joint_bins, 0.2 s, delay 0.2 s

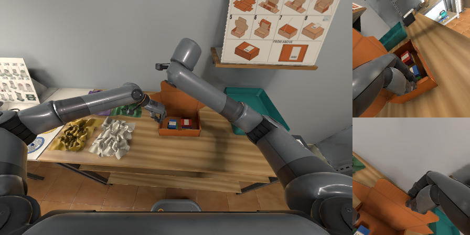R joints 56 27 -43 106 23 -99 61, 620 -17 1071, 13 -1 -99, 99 -2 13, 0, tips 17 39 123, 24 52 124, 6 53 124, -13 53 121. L joints 58 62 -65 107 102 -52 -40, 532 93 889, 1 -1 -100, -5 100 -1, 0, tips 17 -40 123, 24 -51 125, 6 -49 123, -13 -52 121. Torso joints 648. Base. Head 0 50. Camera 126 0 1399, 64 0 -77, 0 -100 0

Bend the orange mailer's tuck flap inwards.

115 137 110 138 77 151 148 0 128 128 128 128 128 128 128 128 128 128 128 128 128 128 128 128 128 128 128 1 128 128 128 128 128 128 128 128 128 128 128 128 128 128 128 128 128 128
